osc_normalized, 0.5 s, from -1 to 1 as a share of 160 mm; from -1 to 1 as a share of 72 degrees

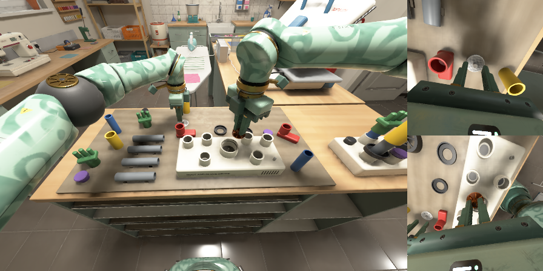R 460 -122 147, 1 0 -100, -87 -50 0, 13. L 640 84 61, 1 2 -100, 100 0 1, 32. Base. Camera 165 -2 428, 69 -2 -72, -3 -100 0

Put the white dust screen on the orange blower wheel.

[-0.126, 0.141, -0.060, 0.000, 0.001, -0.002, 0.82, 0.000, 0.000, 0.000, 0.000, 0.000, 0.000, 0.42, 0.000, 0.000, 0.000]
